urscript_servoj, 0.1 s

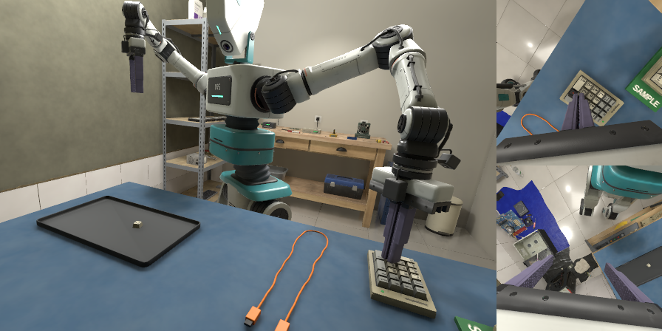R joints 134 40 -101 99 -54 102 -120, 394 -182 324, 0 0 -100, 0 100 0, 128. L joints 52 138 -97 103 114 -53 -53, 40 648 38, 1 0 -100, 14 99 0, 3. Torso joints 374. Camera 536 881 316, -51 -83 -25, -86 51 8
servoj([2.3359, 0.6920, -1.7673, 1.7284, -0.9457, 1.7759, -2.0974]) # right
rq_move(0) # right
servoj([0.9068, 2.4059, -1.7004, 1.8036, 1.9954, -0.9183, -0.9198]) # left
rq_move(249) # left
set_torso([0.374])

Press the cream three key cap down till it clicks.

servoj([2.3369, 0.6953, -1.7667, 1.7277, -0.9452, 1.7781, -2.0999]) # right
servoj([0.8942, 2.4339, -1.6656, 1.8267, 2.0017, -0.9402, -0.9123]) # left
rq_move(199) # left
